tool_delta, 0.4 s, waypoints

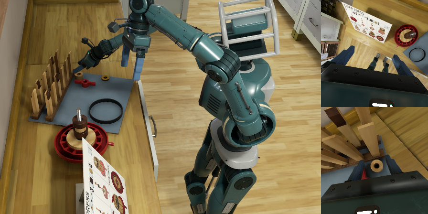R -329 1237 1642, -70 70 14, 19 0 98, 62. L -41 766 1018, -13 94 -32, -36 26 90, 110. Base. Camera 2239, 5 67 74, 100 -7 0

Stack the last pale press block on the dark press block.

R465500535 L500500500
